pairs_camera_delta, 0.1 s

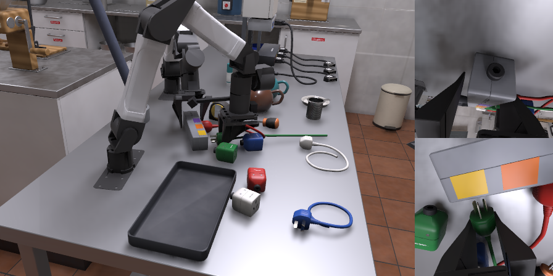R 43 6 1048, -3 90 44, -19 -44 88, 33. L -52 -44 1143, 8 99 -14, 98 -5 19, 60. Camera 488, 3 -89 -45

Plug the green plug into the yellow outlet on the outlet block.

R: position x=+0 y=+0 z=+0 rotation rx=+0.1 ry=-0.1 rz=+0.1 grip=-10 | L: grip=-26
